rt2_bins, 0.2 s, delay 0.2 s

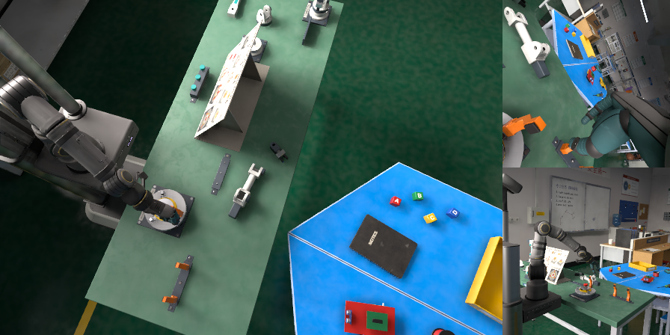R 484 -140 168, 13 -29 -95, 99 -1 13, 15, tips 13 20 105, 13 59 105, 6 36 62. Base. Camera 786 -223 1212, -10 30 -95, 95 30 0

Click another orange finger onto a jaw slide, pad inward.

0 138 106 121 139 127 129 207 128 128 128 128 128 128 128 128 128 128 128 128
